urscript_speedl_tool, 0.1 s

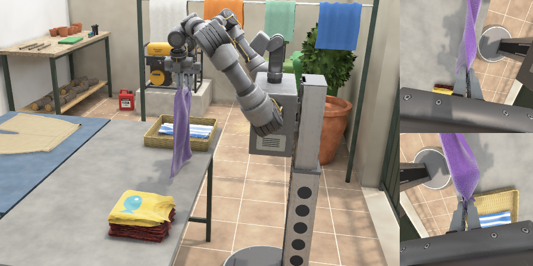R -45 547 1944, 1 100 -4, -98 2 17, 6. L -77 478 1738, 4 99 13, 98 -2 -18, 4. Base. Camera 923, 1 37 93, 100 -1 0

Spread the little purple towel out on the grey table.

speedl(in_tool([-0.009, 0.010, 0.088, 0.18, 0.05, 0.00]), a=5) # right
rq_move(244) # right
speedl(in_tool([-0.011, -0.008, 0.106, -0.17, -0.01, 0.00]), a=5) # left
rq_move(255) # left
set_base([0.000, 0.000, 0.00])
